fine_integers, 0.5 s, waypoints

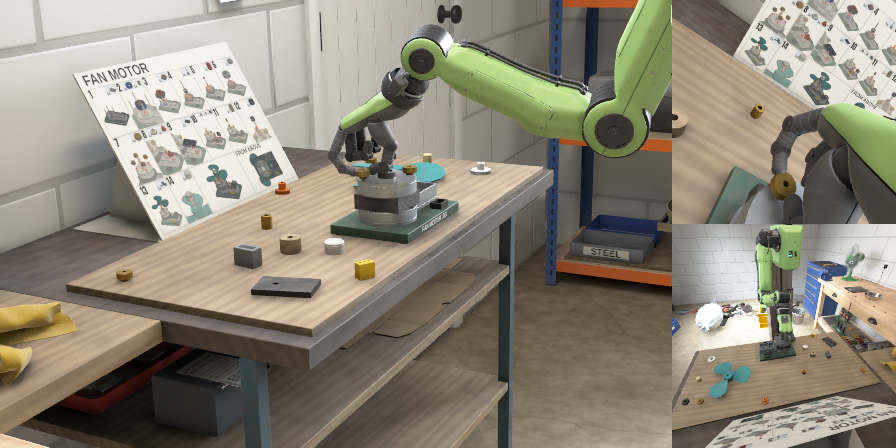R 559 -256 101, 0 0 -100, 94 -33 0, 2, tips 8 35 106, 29 59 109, 6 44 70, -10 42 62. Base. Camera 187 1241 491, 26 -92 -29, -96 -26 -4
55867,-25569,10101,25573,18207,57,224,810,3463,10639,2913,5944,10856,634,4430,6970,-1016,4163,6201,0,0,0

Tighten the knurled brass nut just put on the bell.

55846,-25600,9928,25585,18192,30,0,1801,3637,10499,2003,5670,10629,634,4431,6896,-1015,4161,6211,0,0,-3
